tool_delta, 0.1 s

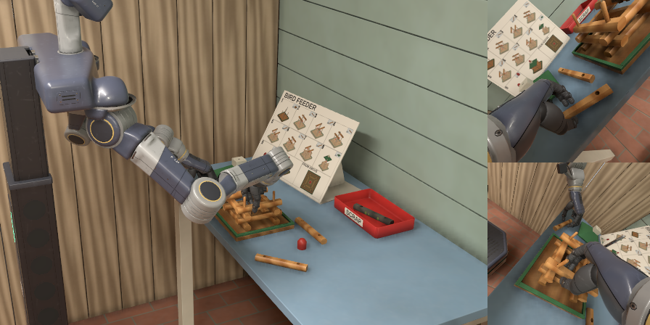R 35 936 1813, -3 100 9, -43 -9 90, 20, tips 16 29 125, 24 65 125, 7 64 126, -10 42 56, -22 42 51. L -130 1001 2048, 10 100 1, -99 10 -14, 29, tips 15 -25 124, 24 -67 125, 7 -69 125, -10 -41 66, -21 -39 59. Base. Camera 1021, 0 40 92, 100 -1 0

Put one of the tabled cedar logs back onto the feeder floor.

R500501488500500500508t500495500i500506500m500506500r500500500l501500500 L501501504500500500493t500498500i500505500m500504500r500500499l500500500 B500500500
